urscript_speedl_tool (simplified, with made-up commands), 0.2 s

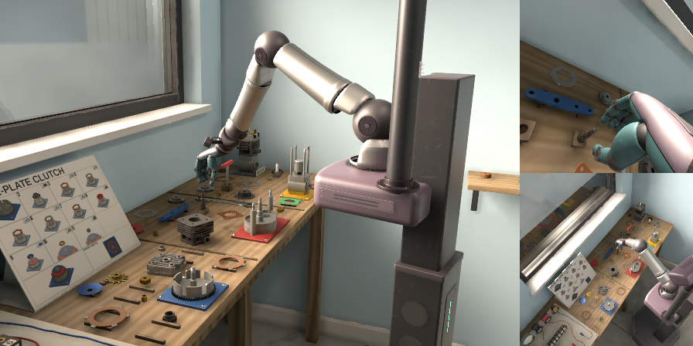R -179 494 1726, -6 100 5, -76 -8 65, 34, tips 15 22 124, 21 71 125, 4 72 125, -13 72 122, -28 74 110. Base. Camera 618, 0 26 97, 100 -1 0

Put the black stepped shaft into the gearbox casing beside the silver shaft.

speedl(in_tool([0.010, 0.050, 0.037, 0.20, 0.01, 0.01]), a=5)
rq_move(163)
set_thumb([0.000, 0.000, 0.000])
set_index([0.000, 0.000, 0.000])
set_middle([0.000, 0.000, 0.000])
set_ring([0.000, 0.000, 0.000])
set_little([0.000, 0.000, 0.000])
set_base([0.000, 0.000, 0.00])
